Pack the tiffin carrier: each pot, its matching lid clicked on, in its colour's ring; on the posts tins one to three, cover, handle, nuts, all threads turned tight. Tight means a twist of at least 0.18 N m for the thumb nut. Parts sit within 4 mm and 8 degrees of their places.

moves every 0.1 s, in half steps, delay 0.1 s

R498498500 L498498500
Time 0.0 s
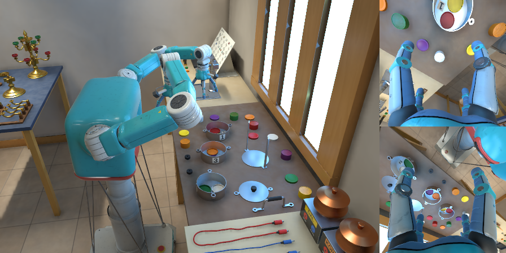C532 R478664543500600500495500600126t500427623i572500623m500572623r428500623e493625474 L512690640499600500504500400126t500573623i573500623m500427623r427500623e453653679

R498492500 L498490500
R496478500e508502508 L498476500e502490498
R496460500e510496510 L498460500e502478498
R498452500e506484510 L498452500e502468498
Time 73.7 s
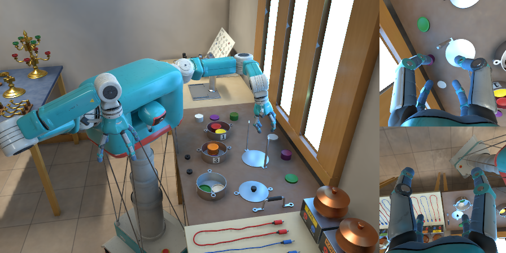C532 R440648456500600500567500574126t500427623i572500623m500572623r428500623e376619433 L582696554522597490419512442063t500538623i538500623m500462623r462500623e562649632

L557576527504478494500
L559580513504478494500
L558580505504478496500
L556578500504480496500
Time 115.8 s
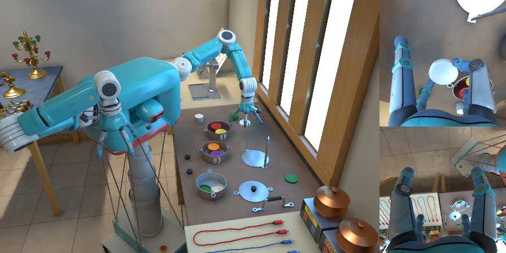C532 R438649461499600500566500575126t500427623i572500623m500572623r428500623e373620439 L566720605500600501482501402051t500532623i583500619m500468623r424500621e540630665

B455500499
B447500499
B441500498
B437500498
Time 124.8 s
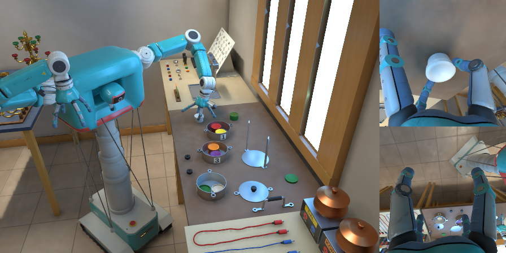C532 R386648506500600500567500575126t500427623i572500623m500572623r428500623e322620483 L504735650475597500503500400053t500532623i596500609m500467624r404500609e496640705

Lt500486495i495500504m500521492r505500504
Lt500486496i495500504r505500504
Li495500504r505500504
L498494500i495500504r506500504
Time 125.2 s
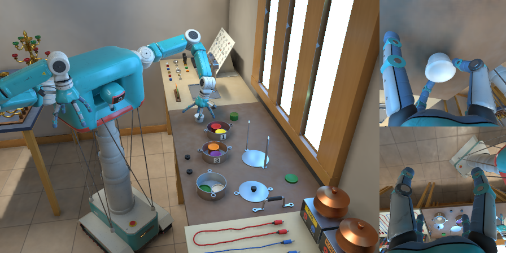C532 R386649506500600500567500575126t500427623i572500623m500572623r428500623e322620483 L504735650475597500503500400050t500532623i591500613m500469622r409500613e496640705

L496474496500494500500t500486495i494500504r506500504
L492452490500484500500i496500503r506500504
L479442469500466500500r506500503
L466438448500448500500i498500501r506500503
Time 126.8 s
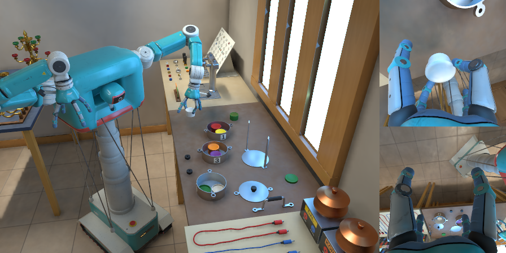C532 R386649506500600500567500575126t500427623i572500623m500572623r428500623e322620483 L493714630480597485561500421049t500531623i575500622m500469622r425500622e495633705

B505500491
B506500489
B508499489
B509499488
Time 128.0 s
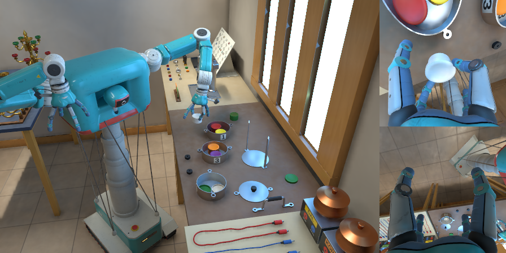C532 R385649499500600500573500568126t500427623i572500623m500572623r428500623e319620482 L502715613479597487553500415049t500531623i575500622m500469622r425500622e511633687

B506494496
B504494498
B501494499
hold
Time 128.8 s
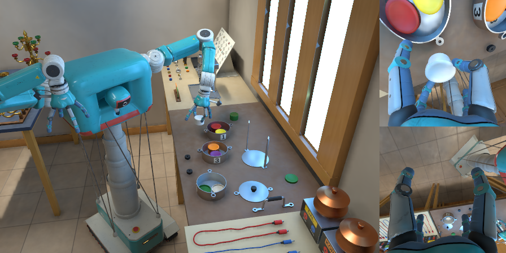C532 R385649497500600500574500567126t500427623i572500623m500572623r428500623e320620481 L505714609479597487552500414049t500531623i575500622m500469622r425500622e515633682

B506493491
B506493493
B507492494
B508492492
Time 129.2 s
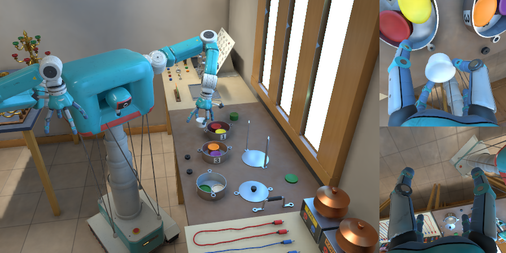C532 R384649495500600500577500564126t500427623i572500623m500572623r428500623e318620481 L507715603478597488549500413049t500531623i575500622m500469622r425500622e520633676

B508491494
B508491496
B508490496
B508490496
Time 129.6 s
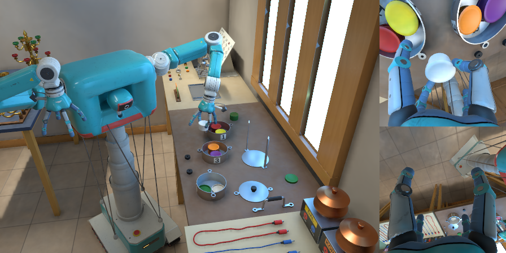C532 R383649492500600500579500561126t500427623i572500623m500572623r428500623e316620481 L510715596478597489546500411049t500531623i575500622m500469622r425500622e526633668

B507489497
B506489500
Lm500519494 B505489500
B503488500
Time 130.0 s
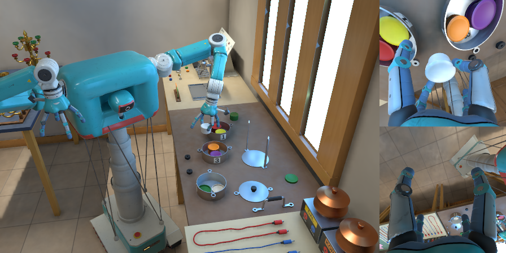C532 R382649489500600500581500559126t500427623i572500623m500572623r428500623e315620481 L513715588478597490543500409049t500531623i575500622m500469622r425500622e531633661

B501488500
B500488499
hold
hold
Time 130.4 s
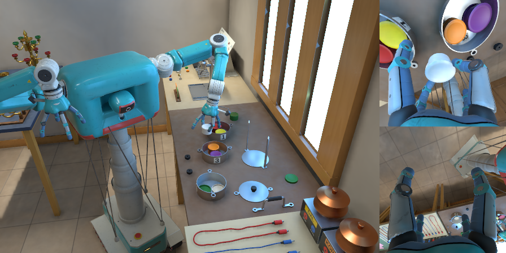C532 R383649488500600500581500558126t500427623i572500623m500572623r428500623e316620479 L514714587478597490542500409050t500531623i575500622m500468623r425500622e532633659

hold
B499488498
B500488497
B500488497
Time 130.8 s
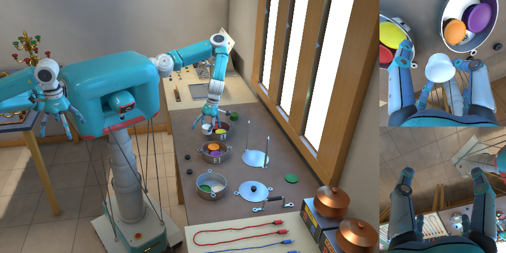C532 R383649488500600500581500558126t500427623i572500623m500572623r428500623e316620479 L514714587478597490542500409050t500531623i575500622m500468623r425500622e533633658

B500488496
B500488495
B500488496
B501487496
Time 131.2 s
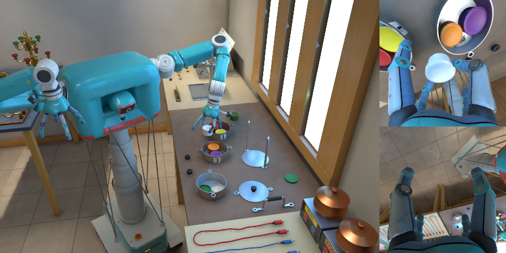C532 R383649487500600500582500557126t500427623i572500623m500572623r428500623e316620479 L515715584477597490541500409050t500531623i575500622m500468623r425500622e534633656

B502487495
B502487497
B502487498
B502486497
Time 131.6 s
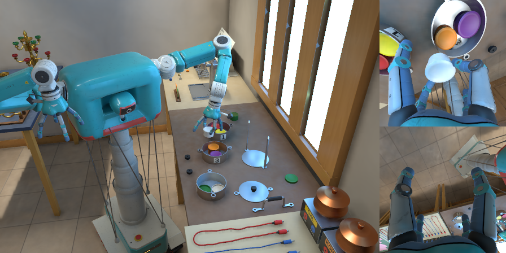C532 R382649486500600500583500556126t500427623i572500623m500572623r428500623e315620480 L516715581477597490540500408050t500531623i575500622m500468623r425500622e537633652

B502486496
B502486496
B503486496
B503485496
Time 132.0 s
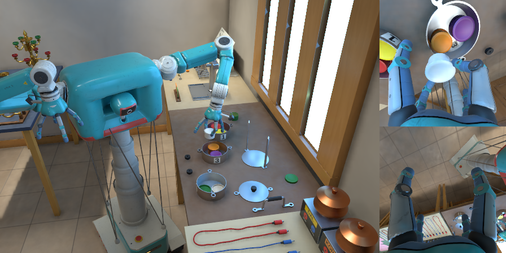C532 R382649485500600500584500555126t500427623i572500623m500572623r428500623e314620480 L517715577477597491538500408050t500531623i575500622m500468623r425500622e539633648

B502485498
B502485498
B503484496
B503484497
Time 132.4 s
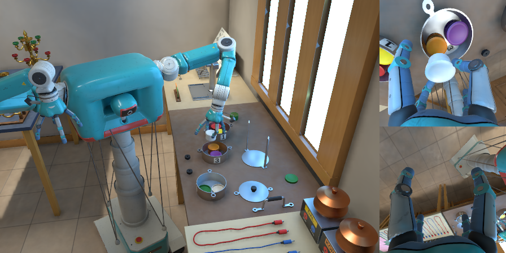C532 R381649483500600500585500553126t500427623i572500623m500572623r428500623e313620479 L518715573477597491536500407050t500531623i575500622m500468623r425500622e542633643

B502484500
B501483500
B501483498
B502483496
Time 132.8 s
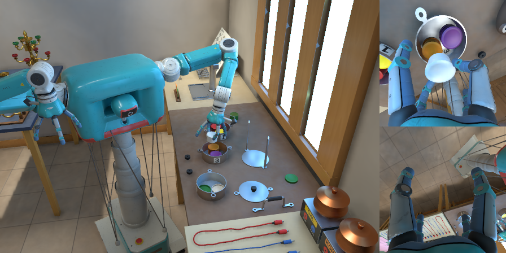C532 R381649482500600500586500551126t500427623i572500623m500572623r428500623e313620479 L519714569477597492535500406050t500531623i575500622m500468623r425500622e544633639

R498498500 B502483497
B501483500
B500482500
B499482499
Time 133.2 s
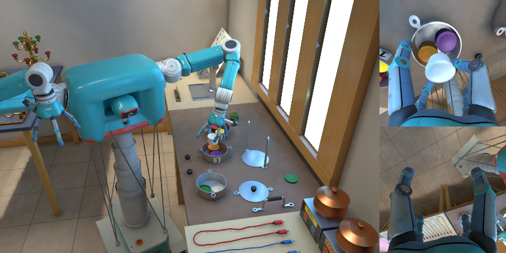C532 R380649481500600500587500550126t500427623i572500623m500572623r428500623e313620479 L520715566477597492533500406050t500531623i575500622m500468623r425500622e546633635

B499482498
B499482497
B499482497
hold
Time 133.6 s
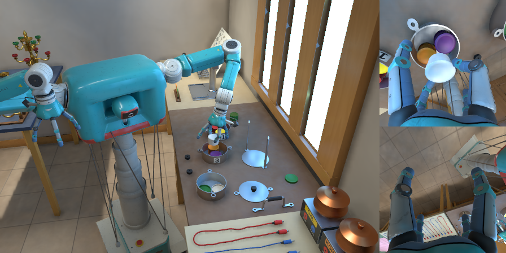C532 R380649480500600500587500550126t500427623i572500623m500572623r428500623e313620478 L521715564477597492533500405050t500531623i575500622m500468623r425500622e547633634

hold
hold
hold
B498482498
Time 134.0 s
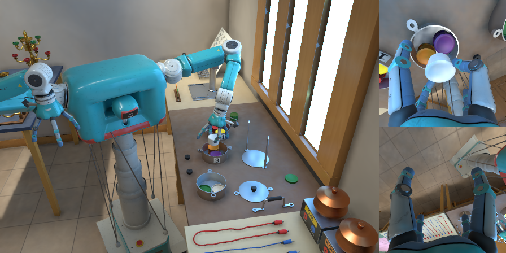C532 R380649480500600500587500549126t500427623i572500623m500572623r428500623e313620478 L521714564477597492532500405050t500531623i575500622m500468623r425500622e547633633

hold
B498482499
R498496504 B498482499
B499482498
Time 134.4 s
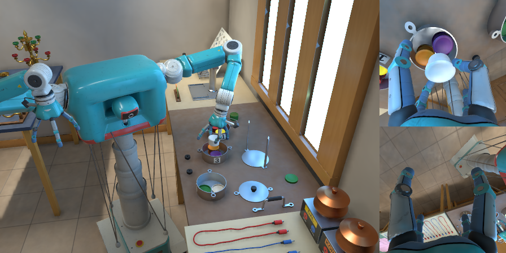C532 R380649479500600500587500549126t500427623i572500623m500572623r428500623e312620478 L521715563477597492532500405050t500531623i575500622m500468623r425500622e548633632

B499482497
B499481498
B500481497
B501481496
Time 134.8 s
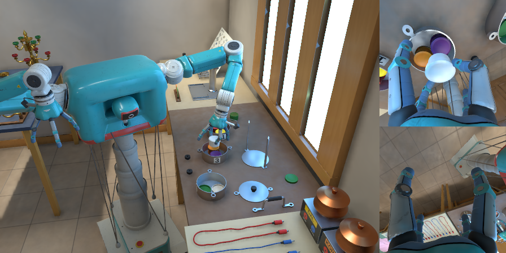C532 R380649478500600500588500548126t500427623i572500623m500572623r428500623e312620478 L522715561476597493531500405050t500531623i575500622m500468623r425500622e549633630

B501481499
B500480499
B500480498
B501480496
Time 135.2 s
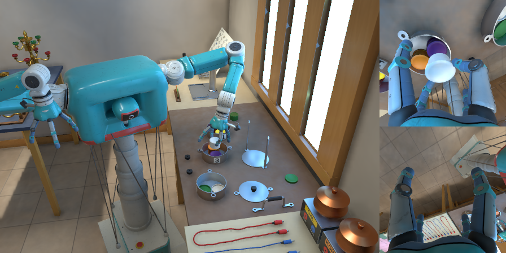C532 R379649477500600500588500547126t500427623i572500623m500572623r428500623e311620478 L522715557476597493529500404050t500531623i575500622m500468623r425500622e551633626

B502480497
B502479499
B502479500
B501479501
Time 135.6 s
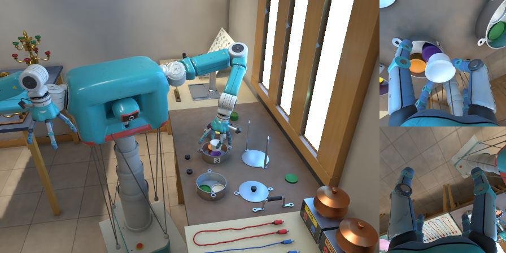C532 R378649476500600500590500544126t500427623i572500623m500572623r428500623e310620479 L523715552476597494527500404050t500531623i575500622m500468623r425500622e553633620

B501478501
B502478499
B502478500
B502478503
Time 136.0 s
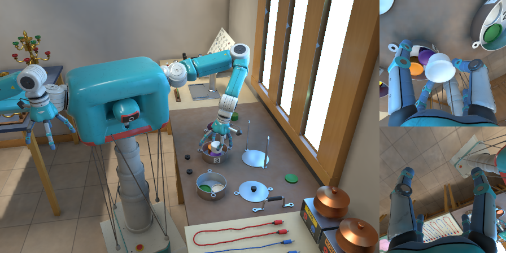C532 R377648475500600500590500543126t500427623i572500623m500572623r428500623e309620479 L524714549476597494525500403050t500531623i575500622m500468623r425500622e555633615

B501477502
B501477502
B501477501
B501477502
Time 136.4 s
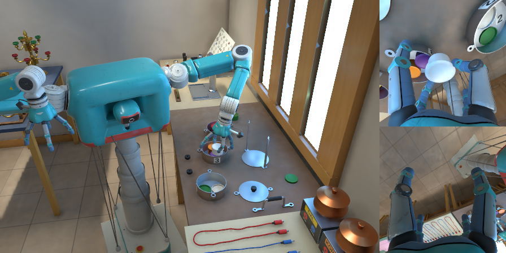C532 R376648474500600500591500541126t500427623i572500623m500572623r428500623e309620479 L525714544476597494523500403050t500531623i575500622m500468623r425500622e557633611

B501477501
B501476501
B500476502
B500476502
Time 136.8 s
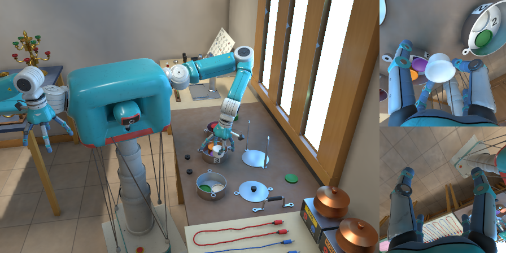C532 R376649472500600500592500540126t500427623i572500623m500572623r428500623e309620478 L525715540476597495522500402050t500531623i575500622m500468623r425500622e559633607

B499476501
B499476502
B499476501
B498475501
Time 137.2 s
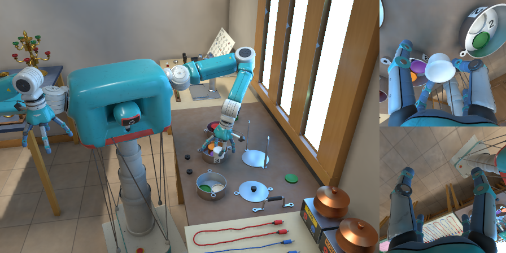C532 R376649471500600500592500539126t500427623i572500623m500572623r428500623e309620478 L526714538476597495521500402050t500531623i575500622m500468623r425500622e560633604

hold
B497475501
B497475499
hold
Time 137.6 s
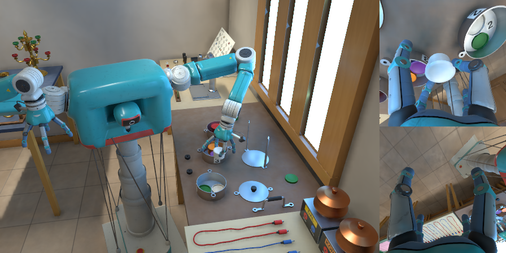C532 R376648470500600500592500539126t500427623i572500623m500572623r428500623e309620477 L526714537476597495521500402050t500531623i575500622m500468623r425500622e560633603

B498475498
B507475487
L498498498 B520475476
R498502492 L498498492 B531475473
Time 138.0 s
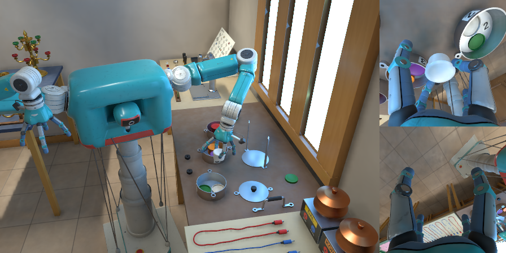C532 R373648471500600500594501535126t500427623i572500623m500572623r428500623e306620479 L525714532476597495517500401050t500531623i575500622m500468623r425500622e562633595

B534477475
B528477481
B514476501
hold
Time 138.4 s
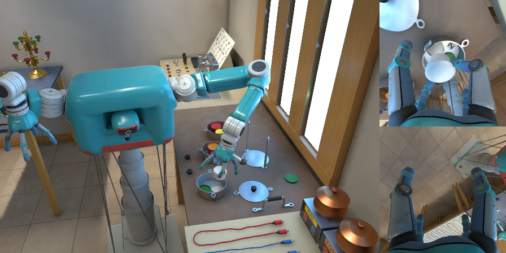C532 R365649462500600500598500522126t500427623i572500623m500572623r428500623e300620481 L524715501475597499503500400050t500531623i575500622m500468623r425500622e569633561

R499494512 L499494512
hold
hold
hold
